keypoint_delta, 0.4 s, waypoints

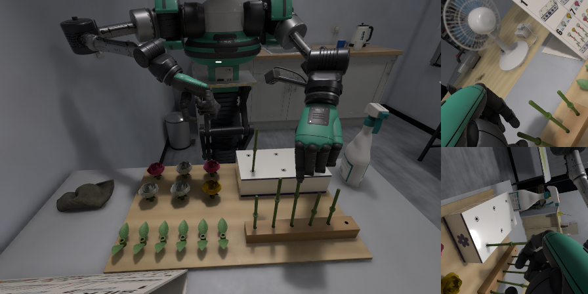R -54 249 510, 16 84 -51, 96 -1 29, 15, tips 17 26 106, 18 67 107, 7 44 74, -10 40 66, -22 39 60. L 159 276 326, 3 100 -4, 38 2 92, 8, tips 15 -31 124, 15 -64 126, 6 -43 74, -10 -40 66, -21 -39 59. Base. Camera 1272, -1 54 84, 100 3 0

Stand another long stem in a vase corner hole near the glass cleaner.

R500500500496500499505500502t500499500i500500500m500500500r500500499l500500500 L502515499494500493500500508t500495500i501507500m500500499r500500499l500500500 B500500500
